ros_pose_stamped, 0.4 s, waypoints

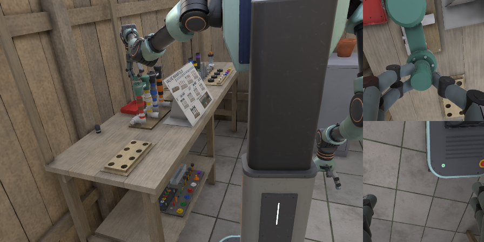R 119 -235 685, 0 0 -100, 0 100 0, 126, tips 0 -75 146, 12 74 147, -12 74 147. L 524 608 1072, 0 0 -100, -49 -87 0, 17, tips 0 16 144, 12 -19 146, -12 -16 146. Base. Camera -798 179 1451, 89 14 -43, 12 -99 -8
right_pose: {position: {x: 0.1191, y: -0.2352, z: 0.6852}, orientation: {x: -0.001, y: 1.000, z: 0.000, w: 0.000}}
right_gripper: {position: 0.1261}
right_thumb: {thumb_x: 0.0000, thumb_y: -0.0749, thumb_z: 0.1456}
right_index: {index_x: 0.0115, index_y: 0.0736, index_z: 0.1467}
right_middle: {middle_x: -0.0115, middle_y: 0.0736, middle_z: 0.1467}
left_pose: {position: {x: 0.5236, y: 0.6078, z: 1.0719}, orientation: {x: -0.967, y: 0.256, z: 0.000, w: 0.002}}
left_gripper: {position: 0.0166}
left_thumb: {thumb_x: 0.0000, thumb_y: 0.0161, thumb_z: 0.1439}
left_index: {index_x: 0.0115, index_y: -0.0190, index_z: 0.1456}
left_middle: {middle_x: -0.0115, middle_y: -0.0162, middle_z: 0.1458}
base: {forward: 0.0000, left: 0.0000, turn_left: 0.000}

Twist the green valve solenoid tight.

right_pose: {position: {x: 0.1192, y: -0.2355, z: 0.6852}, orientation: {x: -0.001, y: 1.000, z: 0.000, w: 0.000}}
left_pose: {position: {x: 0.5221, y: 0.6089, z: 1.0691}, orientation: {x: -0.746, y: 0.666, z: 0.001, w: -0.003}}
left_gripper: {position: 0.0020}
left_thumb: {thumb_x: 0.0000, thumb_y: -0.0137, thumb_z: 0.1270}
left_index: {index_x: 0.0115, index_y: 0.0078, index_z: 0.1338}
left_middle: {middle_x: -0.0115, middle_y: 0.0096, middle_z: 0.1339}
